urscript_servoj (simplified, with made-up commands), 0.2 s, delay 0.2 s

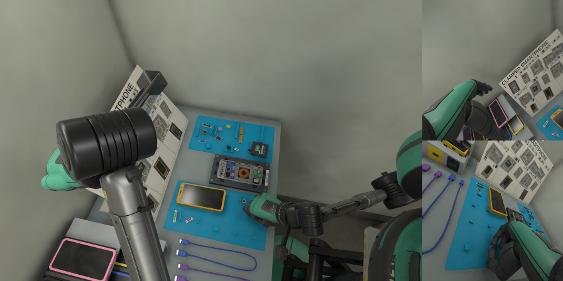R joints -13 18 -35 134 -25 -87 51, 319 -108 857, 0 0 -100, 96 -27 0, 1, tips 17 34 106, 18 57 108, 6 43 74, -10 40 66, -21 39 60. L joints 90 9 -46 70 39 -103 39, 603 40 1253, 0 0 -100, -100 0 0, 96, tips 15 12 123, 21 -106 124, 4 -106 125, -13 -107 122, -28 -104 102. Torso joints 323. Base. Camera 377 127 1617, 20 -51 -84, -94 -35 -1
right: servoj([-0.2349, 0.3222, -0.6042, 2.3409, -0.4301, -1.5253, 0.8969])
right: rq_move(253)
right: set_thumb([0.017, 0.034, 0.106])
right: set_index([0.018, 0.057, 0.108])
right: set_middle([0.006, 0.043, 0.074])
right: set_ring([-0.010, 0.040, 0.066])
right: set_little([-0.021, 0.039, 0.060])
left: servoj([1.5683, 0.1515, -0.7960, 1.2218, 0.6838, -1.7951, 0.6786])
left: rq_move(0)
left: set_thumb([0.015, 0.012, 0.123])
left: set_index([0.021, -0.106, 0.124])
left: set_middle([0.004, -0.106, 0.125])
left: set_ring([-0.013, -0.107, 0.122])
left: set_little([-0.028, -0.104, 0.102])
set_torso([0.323])
set_base([0.000, 0.000, 0.0000])

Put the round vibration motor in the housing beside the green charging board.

right: servoj([-0.2315, 0.3198, -0.6039, 2.3479, -0.4290, -1.5349, 0.8913])
right: rq_move(255)
right: set_thumb([0.018, 0.038, 0.104])
right: set_index([0.019, 0.053, 0.106])
right: set_middle([0.006, 0.043, 0.069])
right: set_ring([-0.010, 0.040, 0.061])
right: set_little([-0.020, 0.039, 0.057])
